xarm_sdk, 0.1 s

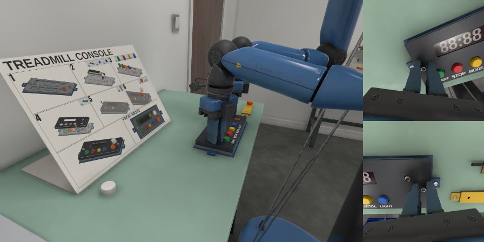R 347 -69 40, 0 -1 -100, 17 -99 1, 15. L 348 151 40, 0 0 -100, -54 -84 0, 15. Base. Camera 223 675 328, 37 -83 -41, -91 -41 2
right.set_servo_cartesian([347.2, -68.5, 39.8, 179.7, -0.1, 9.7])
right.set_gripper_position(138)
left.set_servo_cartesian([348.2, 151.2, 39.7, 179.9, 0.2, -32.7])
left.set_gripper_position(137)
base.move(0.0, 0.0, 0.0)

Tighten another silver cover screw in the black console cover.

right.set_servo_cartesian([347.3, -68.5, 39.5, 179.7, -0.1, 13.7])
right.set_gripper_position(2)
left.set_servo_cartesian([348.3, 151.2, 39.5, 179.9, 0.2, -28.7])
left.set_gripper_position(2)
base.move(-0.1, 0.0, 0.0)
